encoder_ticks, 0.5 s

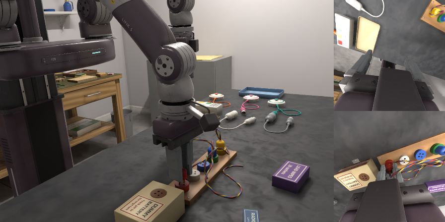R joints -2 66 18 55 3 41 -167, 571 -165 54, -1 3 -100, 23 97 3, 21. L joints -5 26 22 106 0 25 12, 422 159 182, 0 0 -100, 13 -99 0, 94. Torso joints 791. Camera 816 -615 341, -49 82 -29, 87 50 -6
2027,2803,2248,2675,2082,2518,145,21,1996,2349,2299,3254,2052,2337,2180,94,791

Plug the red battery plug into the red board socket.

2027,2821,2246,2663,2082,2514,162,0,1996,2350,2298,3252,2052,2339,2180,94,791
